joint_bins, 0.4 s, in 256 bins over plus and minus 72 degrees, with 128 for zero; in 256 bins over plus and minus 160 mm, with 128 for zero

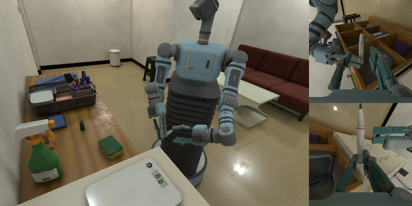R joints 18 1 117 24 -100 37, 465 -130 818, 52 38 -76, 26 78 56, 15. L joints 50 -9 40 59 -103 -16, 445 -57 825, -31 -85 -43, 32 33 -89, 50. Torso joints 245. Camera 1075 -71 1349, -85 -15 -51, -22 97 8

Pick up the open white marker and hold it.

128 128 128 128 128 128 18 126 121 124 123 136 125 106 128
